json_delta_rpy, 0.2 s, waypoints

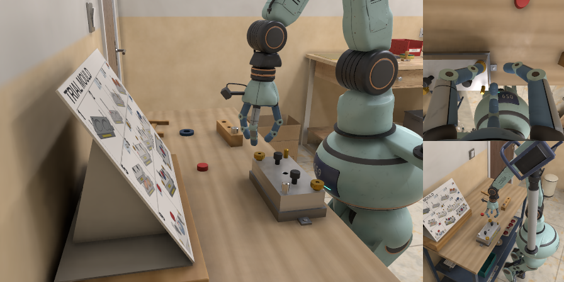R 289 51 111, 5 1 -100, -50 -86 -3, 42, tips 0 -29 146, 26 14 146, -25 15 147. Base. Camera 562 871 428, -17 -92 -36, -98 18 0

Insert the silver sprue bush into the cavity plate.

{"arm": {"position": {"x": 0.5, "y": -56.2, "z": 5.1}, "rotation": {"roll": -1.9, "pitch": -4.2, "yaw": 6.1}, "thumb": {"thumb_x": 0.0, "thumb_y": 0.2, "thumb_z": 0.0}, "index": {"index_x": -0.2, "index_y": 0.2, "index_z": 0.1}, "middle": {"middle_x": 0.1, "middle_y": -0.3, "middle_z": 0.1}}, "base": {"forward": 0.0, "left": -0.2, "turn_left": 0.0}}
